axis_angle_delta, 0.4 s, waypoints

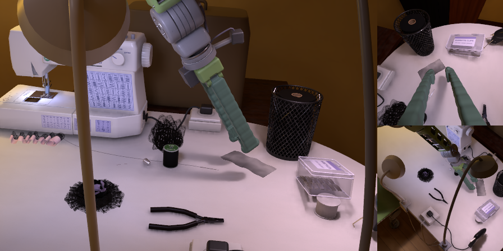R 629 -596 101, 24 -48 -84, -89 -46 0, 36. Camera -264 -515 524, 91 4 -41, 7 -100 6

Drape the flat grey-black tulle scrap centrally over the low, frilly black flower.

position: 2.9 -5.4 -6.3
